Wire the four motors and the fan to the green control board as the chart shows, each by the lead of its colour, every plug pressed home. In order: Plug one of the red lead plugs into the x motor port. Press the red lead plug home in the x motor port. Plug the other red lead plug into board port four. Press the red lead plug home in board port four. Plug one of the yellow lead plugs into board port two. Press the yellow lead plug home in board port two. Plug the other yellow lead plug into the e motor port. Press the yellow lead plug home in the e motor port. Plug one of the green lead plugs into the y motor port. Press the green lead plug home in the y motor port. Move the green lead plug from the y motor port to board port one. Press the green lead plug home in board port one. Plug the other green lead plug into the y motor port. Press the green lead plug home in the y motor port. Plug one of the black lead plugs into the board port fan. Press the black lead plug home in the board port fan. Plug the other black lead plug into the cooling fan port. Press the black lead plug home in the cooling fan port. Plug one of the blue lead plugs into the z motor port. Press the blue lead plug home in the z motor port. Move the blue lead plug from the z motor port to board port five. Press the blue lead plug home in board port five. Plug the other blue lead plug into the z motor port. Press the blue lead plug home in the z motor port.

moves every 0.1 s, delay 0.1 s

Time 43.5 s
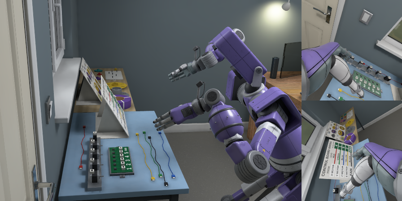C519 R529616690410542485500534594096t515488623i521606624m504606625r487607622e616571728 L519633577452557567575488565096t515512623i521394624m504394625r487393622e593651512

hold
Lm500502500
Li498500500m500519499r500511501
Li496500500m500544485r500542494
Li495500500m502555462r502563467
Lm502541456r503551448
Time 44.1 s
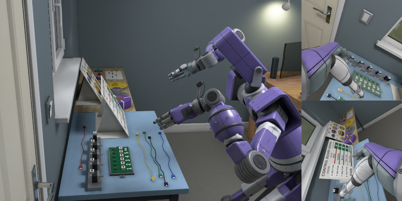C519 R529616690410542485500534594096t515488623i521606624m504606625r487607622e616571728 L519633577452557567575488565086t515512623i518395624m504428617r487422620e593651512

Li498500500m502518469r503524456
Lr501504478
Lm500501494r500501493
Lm500500495r500499496
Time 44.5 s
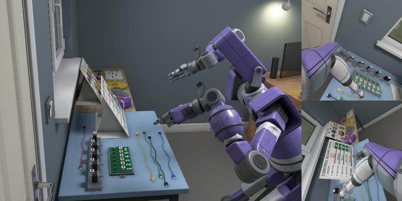C519 R529616690410542485500534594096t515488623i521606624m504606625r487607622e616571728 L519633577452557567575488565072t515512623i516395624m506457579r490461570e593651512

Rm500498500 Lr500499497
Ri498500500m500481499r500489501
Ri496500500m500456485r500458494
Ri495500500m502445462r502437467
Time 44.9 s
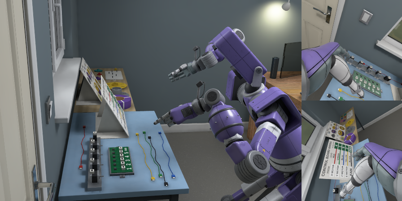C519 R529616690410542485500534594096t515488623i520606624m504594625r487600622e616571728 L519633577452557567575488565072t515512623i516395624m506456574r490460566e593651512

Rm502459456r503449447
Ri498500500m502482469r502477457
Rr501496479
Rm500499494r500499493
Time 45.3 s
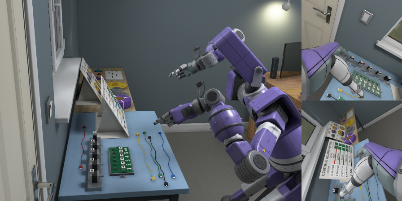C519 R529616690410542485500534594071t515488623i516604624m506544580r490540572e616571728 L519633577452557567575488565072t515512623i516395624m506456574r490460566e593651512

Rm500500495r500500495
R500497500 L500497500
R501490500r500501498e501492500 L500489500e495500507
R501481500e502483500 L501480500500500501500e493497511
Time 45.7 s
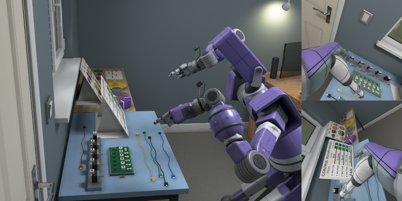C519 R529615690410542485500534594072t515488623i516605624m506544574r490540566e616571728 L519632577452557567575488565072t515512623i516395624m506456574r490460566e592651513

R500474500500500501500e503477499 L501474500e492491512
R500473500e504477499 L500474500e492487511
R500475500e504478499 L499475500e492486510
R500478500e502478499 L499478500e495486509
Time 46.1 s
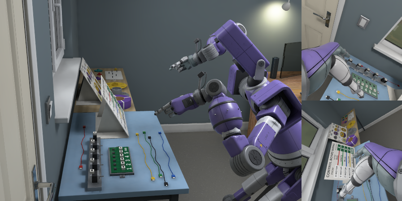C519 R529606690410541485500534594072t515488623i515605624m506544574r490540566e618563727 L520623577452557567576489565072t515512623i515395624m506456574r490460566e589648517

R500483500e500478498 L500483500e498489509
R499490500500500499500e497480498 L500490500500500499500e501495509
L499498500e500501508
hold
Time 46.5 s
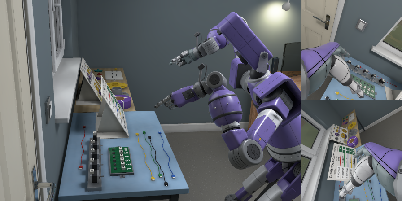C519 R529598690410542485500534594072t515488623i515605624m506544574r490540566e618554727 L520615577452557567576488564072t515512623i515395624m506456574r490460566e588643521

R500501500
hold
hold
R498506502494503497500t500505501i500496501
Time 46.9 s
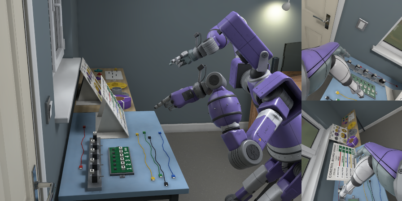C519 R529599690411542485500534594072t515488623i515605624m506544574r490540566e617554727 L519616577452557567575488565072t515512623i515395624m506456574r490460566e588644522

R496513505489506494500t500510501i500490501
R495519506485507492500t500512501i500489501
R495520506485508491500t500511499i500487496
R496519506484508491500t500511494i500487488
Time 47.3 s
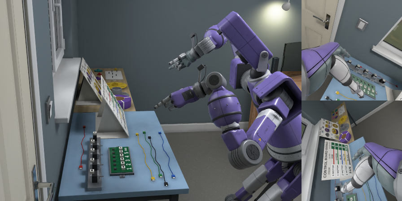C519 R528604692413546484510549587055t515499624i516594625m506544574r490540566e615556728 L519616577452557567575488565072t515512623i515395624m506456574r490460566e588644522

R496518505485508492500t500512487i500486483
R497519505484509492500t501511484i501489487
R496519506484509492500t501510488i501490494
R496519506485509492500t501512494i501490499
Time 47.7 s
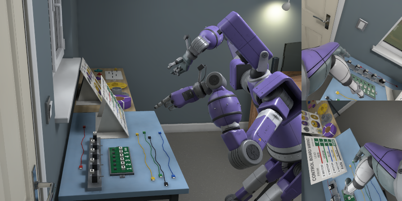C519 R526611694416552484525563574033t516513613i516578609m506544574r490540566e612560732 L519616577452557567575488565072t515512623i515395624m506456574r490460566e588644522

R497518505486510492500t501510498i501495500
R497518505485510492500t500504499i500495500
R497517505486510493500i500498500
R497516505487509493500t500499500
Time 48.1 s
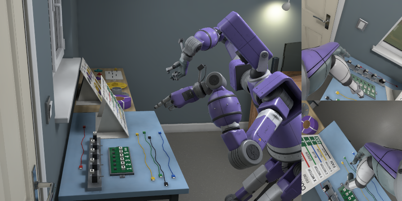C519 R525620696420557483543575551017t517524607i517568608m506544574r490540566e609565735 L519616577452557567575488565072t515512623i515395624m506456574r490460566e588644522

R497513504490507494500t500502500
R498507502494504497500t500500499i500499499
R500502501t500503499i501495498m500500499r500500499
Rt500502500i500499500m500500501r500500501
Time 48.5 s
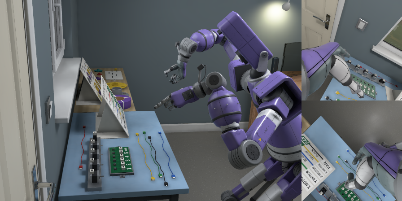C519 R524625698422560483551577537016t517524606i517567608m506544574r490540566e607568737 L519616577452557567575488565072t515512623i515395624m506456574r490460566e588644522

Rt500503500i500498500m501500500r500500499
Rt500501501i499502501m500500501r500500501 B501500501
Ri500501500 B507498507
B517494519
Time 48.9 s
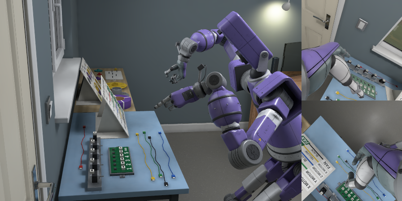C519 R524625697422560483551577538013t517527606i517566608m506543574r490540566e607568737 L519616577452557567575488565072t515512623i515395624m506456574r490460566e588644522

B531491534
B543488547
B553485557
B559484564
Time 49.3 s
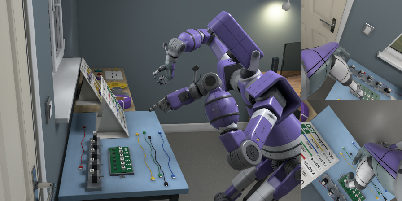C519 R503624687424560475547577543013t517527607i517567608m506543574r490540566e586568736 L512616567445557561568488572072t515512623i515395624m506456574r490460566e586644520

B562483567
B564483569
B560484565
B555486560
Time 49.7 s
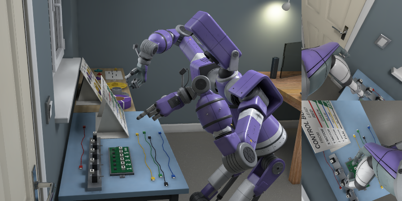C519 R468625663430560461538577551013t517527607i517567608m506543574r490540566e541568727 L499616547435557549553488584072t515512623i515395624m506456574r490460566e582644515

B546488551
R502499499500500500500 B534490538
B522493525
B510497511
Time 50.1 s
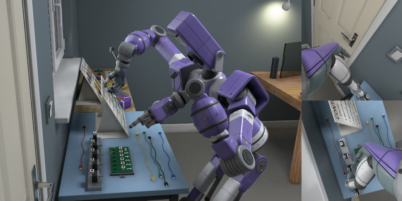C519 R446625642437561452531577556013t517527607i517567608m506543574r490540566e507568713 L493616531429557540541488590072t515512623i515395624m506456574r490460566e579644510

hold
hold
hold
hold
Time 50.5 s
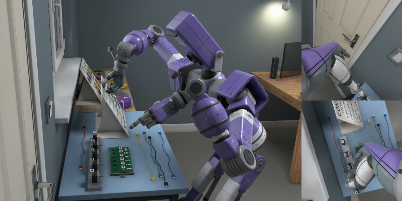C519 R446624640437560451530577556013t517527607i517567608m506543574r490540566e503568711 L493616530428557539540488591072t515512623i515395624m506456574r490460566e579644510

hold
hold
hold
hold
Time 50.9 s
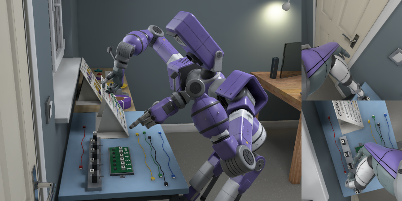C519 R445625640437560451530577556013t517527607i517567608m506543574r490540566e503568711 L493616530428557539540488591072t515512623i515395624m506456574r490460566e579644510

R500501500498501499500
R502504499494503496500
R504508498488506491500e501510509
R505512497481509486500e502515514
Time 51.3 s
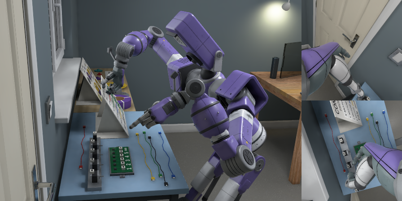C519 R446626640438560449534579551013t517527607i517567608m506543574r490540566e503570712 L493616530428557539540488591072t515512623i515395624m506456574r490460566e579644510

R505512494473512482500e503521519
R504511490467516479500e503529522
R502507486462519476500e502536522
R497503483457523472500e501544522
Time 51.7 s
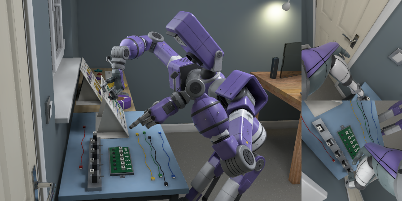C519 R448630636441552438561579508013t517527607i517567608m506543574r490540566e504578719 L493616530428557539540488591072t515512623i515395624m506456574r490460566e579644510

R489498484454526469500e501548520
R480497487452529466500e501554517
R472498490452531463500e500559512
R465504494454532460500e498560506
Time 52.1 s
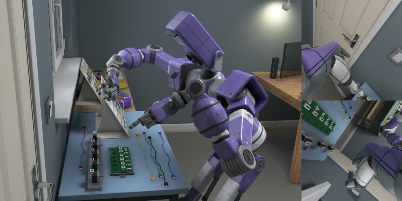C519 R442629630434534434575528440013t517527607i517567608m506543574r490540566e505596727 L493616530428557540540488591072t515512623i515395624m506456574r490460566e579644510

R461515497459531458500e497557498
R460528498463530456500e496557493
R465538494468527456500e494554487
R472550491473524456500e495551484
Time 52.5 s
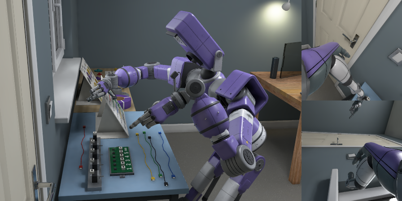C519 R426637630428540443534449421013t517527607i517567608m506543574r490540566e504620728 L493616530428557539540488591072t515512623i515395624m506456574r490460566e579644510

R482553485478519458500e495545481
R490555481483515460500
R498547479488511467500
R503542480492508472500
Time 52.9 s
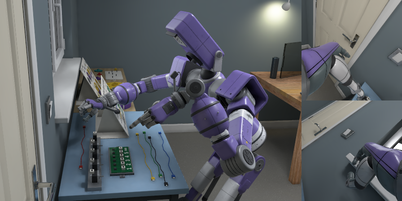C519 R420659624444562445477424439013t517527607i517567608m506543574r490540566e501638720 L493616530428557539540488591072t515512623i515395624m506456574r490460566e579644510

R506531483494505479500
R505520489497503487500
R503510494499501494500
hold
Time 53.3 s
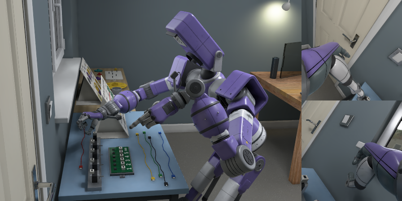C519 R422671617457570442453429448013t517527607i517567608m506543574r490540566e500646715 L493616530428557539540488591072t515512623i515395624m506456574r490460566e579644510

hold
R499501500500500499500i500501500
R497506498499503494500t500494500i499506500
R494512497498506489500t499489502i498512500
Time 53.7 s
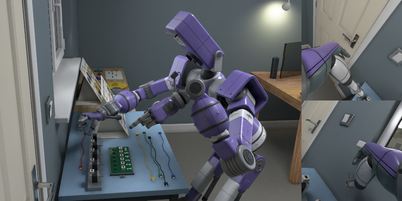C519 R422671617458570442453429448014t517527607i517567608m506543574r490540566e499645714 L493616530428557539540488591072t515512623i515395624m506456574r490460566e579644510

R492515495498508486500t497486507i498515508e498511489
R491516495499508485500t498485513i499517516e497511488
R492515495499507485500t499485515i499513516
R492515495498507486500t503490510
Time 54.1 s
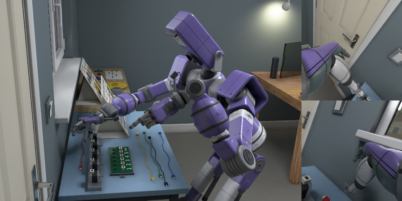C519 R419678615468576444434439456041t515509617i515588621m506543574r490540566e498649710 L493616530428557539540488591072t515512623i515395624m506456574r490460566e579644510

R492515495498508486500t502495504i500502502
R492516495499508486500t501499501
R492516496500508486500
R493517497500507486500t498500500
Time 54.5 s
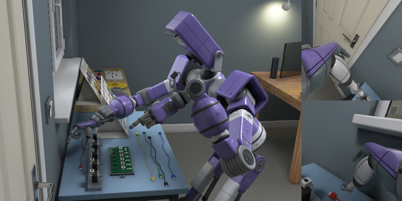C519 R416685613477580445419453465051t516502625i515592625m506543574r490540566e496652705 L493616530428557539540488591072t515512623i515395624m506456574r490460566e579644510

R494518497500507485500
R494518497501507486500t499500500
R494518496501507486500
R494518496501508486500
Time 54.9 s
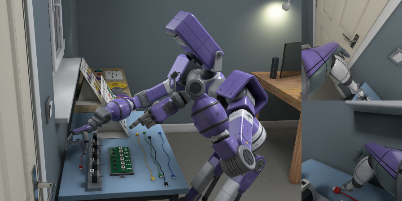C519 R414692612489584446408471474051t515502625i515592625m506543574r490540566e493654699 L493616530428557539540488591072t515512623i515395624m506456574r490460566e579644510

R494518497500508485500
R494517497500507486500
R496511498501504492500
hold
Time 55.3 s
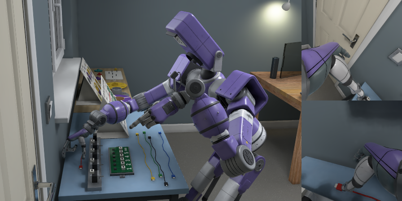C519 R412699611501584446402491484051t515502625i515592625m506543574r490540566e491656693 L493616530428557539540488591072t515512623i515395624m506456574r490460566e579644510

R500500500
R500499500500500500500
hold
hold
R503505496
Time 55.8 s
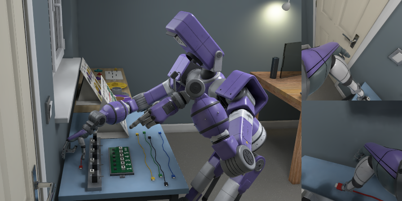C519 R412700611501585447402491484051t515502625i515592625m506543574r490540566e490656691 L493616530428557539540488591072t515512623i515395624m506456574r490460566e579644510

R505510492
R507513490501501500500
R506511491
R504511494501500501500
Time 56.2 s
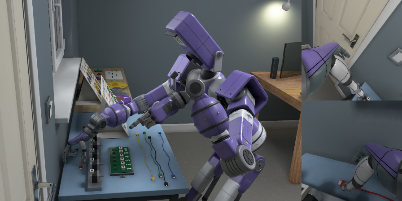C519 R414704608501585447401492485051t515502625i515592625m506543574r490540566e491658689 L493616530428557539540488591072t515512623i515395624m506456574r490460566e579644510

R501511498
R500509500
R500505500
R497502499
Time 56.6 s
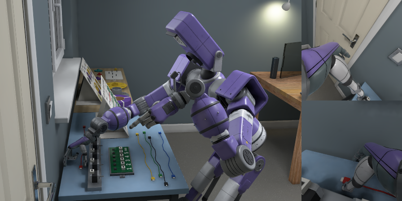C519 R414707607500585448402491485051t515502625i515592625m506543574r490540566e492660688 L493616530428557539540488591072t515512623i515395624m506456574r490460566e579644510

R493502498
R490501498
R490501498
R490501498
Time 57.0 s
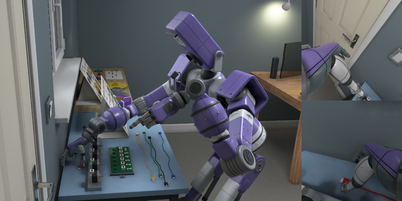C519 R411707606501585448402491485052t516500624i515592625m506543574r490540566e491660686 L493616530428557539540488591072t515512623i515395624m506456574r490460566e579644510

R491501499t498503500
R494501499
hold
Rt497503500
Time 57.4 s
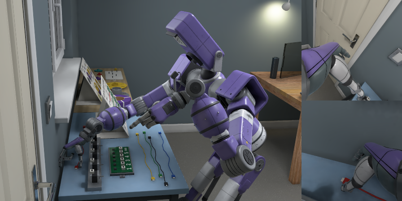C519 R409707606501585448402491485052t516501624i515591625m506543574r490540566e489659683 L493616530428557539540488591072t515512623i515395624m506456574r490460566e579644510

hold
R499500500t498504500i500497497
R500497501t499506496i500491488
R501494501500500500500t500511489i501488483
R503494503500500499500t501512483i501491486
R504494506500500498500t501509486i501494493
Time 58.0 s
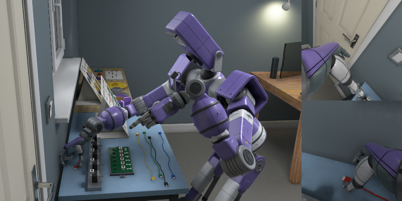C519 R409707606501586448402492484037t515508620i516577614m506543574r490540566e489659684 L493616530428557539540488591072t515512623i515395624m506456574r490460566e579644510

R506496508500500497500t501510492i501493498
R509498508500500497500t501510498i501495500
R509498508501500497500t500505499i500495500e501495512
R509499507501500497500i500498500
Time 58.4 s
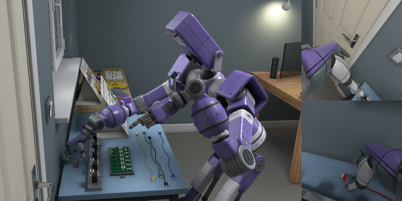C519 R412705608503586448401495485020t517521607i517569607m506543574r490540566e490658688 L493616530428557539540488591072t515512623i515395624m506456574r490460566e579644510

R509498507501500497500i500498500
R509499507500500497500t500502500
R505501505500500498500t501504500
R502505502i501496499m500500499r500500499
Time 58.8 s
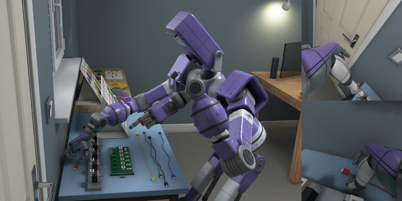C519 R416705611507586449401499485017t516523606i517567608m506543574r490540566e491656692 L493616530428557539540488591072t515512623i515395624m506456574r490460566e579644510

R500507500t501501500i500499500m500501500
R500506500t500502499i500497499m500500499
Rt500501500i500502500m500500501
hold
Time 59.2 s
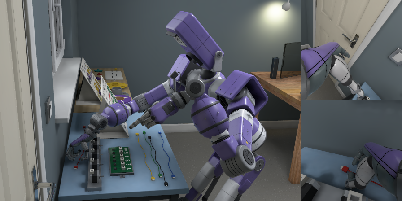C519 R416706612507586449401500485013t517526606i518566607m506544574r490540566e491657692 L493616530428557539540488591072t515512623i515395624m506456574r490460566e579644510

Rt500499501
hold
R500501498
R498506491
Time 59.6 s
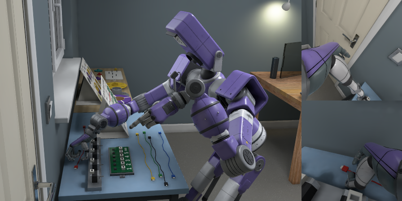C519 R416707612507586449401500485013t517527606i518567607m506543575r490540566e491657692 L493616530428557539540488591072t515512623i515395624m506456574r490460566e579644510

R496512484501499499500
R496514484
R497512489
R499509495
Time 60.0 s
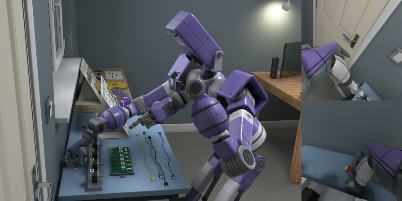C519 R415712606509586450401501484014t517527607i518567607m506543575r490540566e490659686 L493616530428557539540488591072t515512623i515395624m506456574r490460566e579644510

R500505499
R500504501
hold
hold
R500503500t499503500i499498500
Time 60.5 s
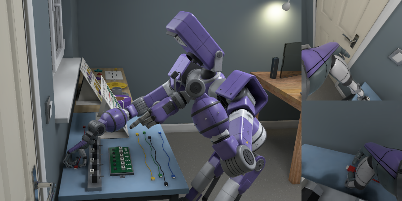C519 R415713606509586450401500484014t518527606i518567607m506543575r490540566e490659684 L493616530428557539540488591072t515512623i515395624m506456574r490460566e579644510

Rt499505500i500496500
Ri500496501
Ri500496501
Ri500496500
Rt500502500i501495500
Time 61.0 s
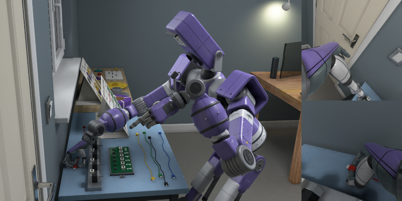C519 R414713606508586450401500484008t518531606i518564608m506543575r490540566e490659683 L493616530428557539540488591072t515512623i515395624m506456574r490460566e579644510

Rt500502500
Rt500499500i500500501
Rt500502499i500498499m500500498r500500499
Rt500506497i500494497m500500497r500500497
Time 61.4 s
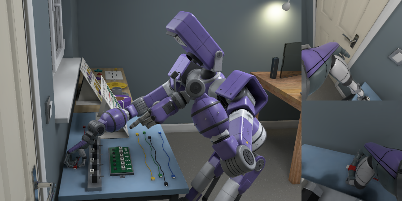C519 R414713606508586450401500484005t518532606i519561608m506543575r490540566e490659683 L493616530428557539540488591072t515512623i515395624m506456574r490460566e579644510

Rt500508496i501493496m500500497
Rm500500497r500500497
Rt501508497i502491497m500500497r500500497
Rm500500497
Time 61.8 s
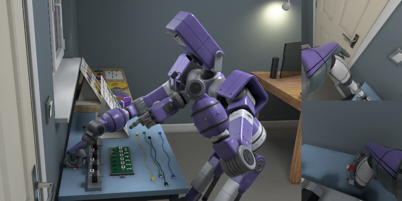C519 R414713605508586450401500484004t518533605i518560607m506543571r490540563e490660683 L493616530428557539540488591072t515512623i515395624m506456574r490460566e579644510

Ri501491496m500500497r500501497
R501500500m500500497r500501497
R501497500
R501492501m500500497r500501498
